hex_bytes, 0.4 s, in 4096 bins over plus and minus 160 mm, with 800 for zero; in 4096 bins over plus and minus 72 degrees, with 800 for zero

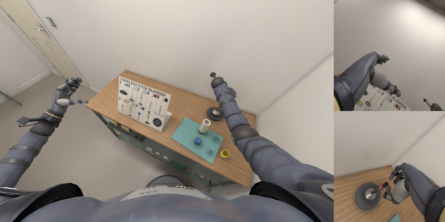R 400 609 530, 12 99 7, 97 -13 19, 10, tips 17 29 107, 18 65 108, 6 43 74, -10 40 65, -22 39 58. L -388 374 377, 90 -6 44, 42 43 -80, 96, tips 15 12 123, 21 -106 124, 4 -106 125, -13 -107 122, -28 -104 102. Camera 809, 0 82 57, 100 0 0

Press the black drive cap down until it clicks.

80D7F47457028437FEE6080080080080080080080080080080080080080B7FF81C800800800800800800000800800800800800800800800800800800800800800800
